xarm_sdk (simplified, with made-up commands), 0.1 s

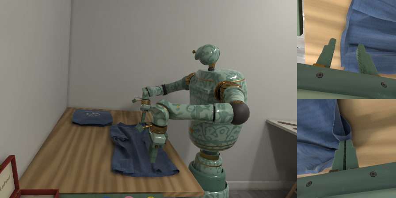R 424 -231 851, 9 20 -98, -2 -98 -20, 1. L 510 421 900, 7 -13 -99, -2 -99 13, 42. Base. Camera 750 1291 1319, -22 -96 -19, -97 20 11
right.set_servo_cartesian([424.3, -231.2, 851.4, -168.5, -4.9, -2.4])
right.set_gripper_position(12)
left.set_servo_cartesian([509.8, 420.7, 899.5, 172.8, -3.9, -0.8])
left.set_gripper_position(322)
base.move(0.0, 0.0, 0.0)

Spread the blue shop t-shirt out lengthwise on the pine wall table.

right.set_servo_cartesian([417.8, -244.4, 843.4, -161.3, -4.9, -3.0])
right.set_gripper_position(0)
left.set_servo_cartesian([509.9, 420.5, 899.3, 172.7, -4.0, -0.8])
base.move(0.1, 0.2, 0.0)
